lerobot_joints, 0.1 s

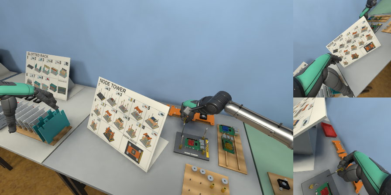R joints 58 42 -66 90 49 -51 24, 585 -134 140, 7 2 -100, 91 41 8, 2, tips 15 39 125, 24 56 125, 6 56 125, -11 42 58, -22 41 52. L joints 56 108 -51 122 109 -51 -14, 383 372 315, 0 0 -100, -88 47 0, 96, tips 15 12 123, 21 -106 124, 4 -106 125, -13 -107 122, -28 -104 102. Torso joints 339. Base. Head 5 34. Camera 107 8 611, 80 7 -59, 9 -100 0
{"right_j1.pos": 58.3, "right_j2.pos": 42.4, "right_j3.pos": -66.0, "right_j4.pos": 90.3, "right_j5.pos": 49.3, "right_j6.pos": -51.1, "right_j7.pos": 24.4, "right_grip.pos": 2, "right_thumb_x.pos": 15.3, "right_thumb_y.pos": 38.9, "right_thumb_z.pos": 124.5, "right_index_x.pos": 24.2, "right_index_y.pos": 56.0, "right_index_z.pos": 125.3, "right_middle_x.pos": 6.0, "right_middle_y.pos": 56.4, "right_middle_z.pos": 125.5, "right_ring_x.pos": -10.5, "right_ring_y.pos": 42.0, "right_ring_z.pos": 57.6, "right_little_x.pos": -21.8, "right_little_y.pos": 41.1, "right_little_z.pos": 52.3, "left_j1.pos": 56.4, "left_j2.pos": 108.2, "left_j3.pos": -51.4, "left_j4.pos": 122.4, "left_j5.pos": 109.2, "left_j6.pos": -51.5, "left_j7.pos": -13.7, "left_grip.pos": 100, "left_thumb_x.pos": 15.1, "left_thumb_y.pos": 12.0, "left_thumb_z.pos": 123.1, "left_index_x.pos": 21.1, "left_index_y.pos": -105.7, "left_index_z.pos": 124.2, "left_middle_x.pos": 4.0, "left_middle_y.pos": -106.2, "left_middle_z.pos": 125.3, "left_ring_x.pos": -12.5, "left_ring_y.pos": -106.9, "left_ring_z.pos": 121.5, "left_little_x.pos": -28.1, "left_little_y.pos": -104.4, "left_little_z.pos": 102.2, "t1.pos": 338.9, "forward.pos": 0.0, "left.pos": 0.0, "turn_left.pos": 0.0, "pan.pos": 4.9, "tilt.pos": 34.1}

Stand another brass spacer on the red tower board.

{"right_j1.pos": 58.1, "right_j2.pos": 42.1, "right_j3.pos": -66.1, "right_j4.pos": 89.7, "right_j5.pos": 49.2, "right_j6.pos": -50.7, "right_j7.pos": 24.2, "right_grip.pos": 0, "right_thumb_x.pos": 15.9, "right_thumb_y.pos": 47.0, "right_thumb_z.pos": 122.3, "right_index_x.pos": 23.0, "right_index_y.pos": 51.2, "right_index_z.pos": 123.6, "right_middle_x.pos": 6.5, "right_middle_y.pos": 52.1, "right_middle_z.pos": 123.6, "right_ring_x.pos": -10.7, "right_ring_y.pos": 42.2, "right_ring_z.pos": 57.4, "right_little_x.pos": -21.2, "right_little_y.pos": 40.3, "right_little_z.pos": 52.9, "left_j1.pos": 56.4, "left_j2.pos": 108.1, "left_j3.pos": -51.4, "left_j4.pos": 122.4, "left_j5.pos": 109.2, "left_j6.pos": -51.5, "left_j7.pos": -13.7, "left_grip.pos": 100, "left_thumb_x.pos": 15.1, "left_thumb_y.pos": 12.0, "left_thumb_z.pos": 123.1, "left_index_x.pos": 21.1, "left_index_y.pos": -105.7, "left_index_z.pos": 124.2, "left_middle_x.pos": 4.0, "left_middle_y.pos": -106.2, "left_middle_z.pos": 125.3, "left_ring_x.pos": -12.5, "left_ring_y.pos": -106.9, "left_ring_z.pos": 121.5, "left_little_x.pos": -28.1, "left_little_y.pos": -104.4, "left_little_z.pos": 102.2, "t1.pos": 338.9, "forward.pos": 0.2, "left.pos": 0.0, "turn_left.pos": 0.0, "pan.pos": 4.9, "tilt.pos": 34.1}
